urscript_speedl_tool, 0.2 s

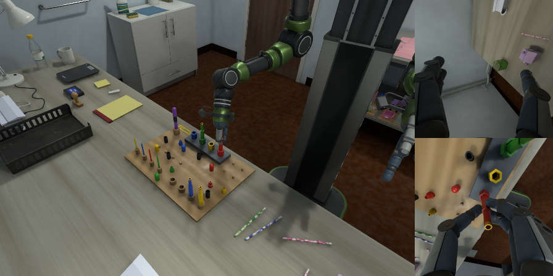R 47 661 765, 2 100 3, 23 -4 97, 3, tips 0 -10 146, 12 11 146, -12 9 147. L 366 369 352, -52 51 -69, 31 86 41, 126, tips 0 75 145, 12 -74 147, -12 -74 147. Base. Camera 775, 0 65 76, 100 1 0

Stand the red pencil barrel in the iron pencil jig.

speedl(in_tool([0.000, -0.005, 0.021, 0.00, 0.00, 0.00]), a=5) # right
rq_move(255) # right
set_thumb([0.000, 0.000, 0.000]) # right
set_index([0.000, 0.000, 0.000]) # right
set_middle([0.000, 0.000, 0.000]) # right
speedl(in_tool([0.000, 0.000, 0.000, 0.00, 0.00, 0.00]), a=5) # left
rq_move(0) # left
set_thumb([0.000, 0.000, 0.000]) # left
set_index([0.000, 0.000, 0.000]) # left
set_middle([0.000, 0.000, 0.000]) # left
set_base([0.000, 0.000, 0.00])
